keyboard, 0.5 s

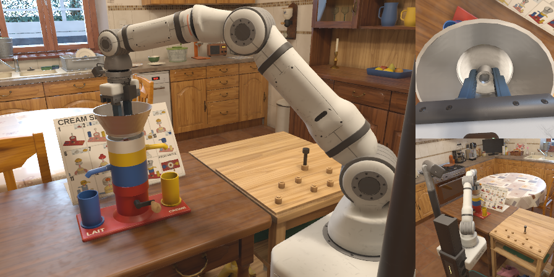R -246 282 934, 0 100 0, 48 0 88, 27. Base. Camera 582, -1 33 94, 100 3 0

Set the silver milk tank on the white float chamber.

> f13 x27
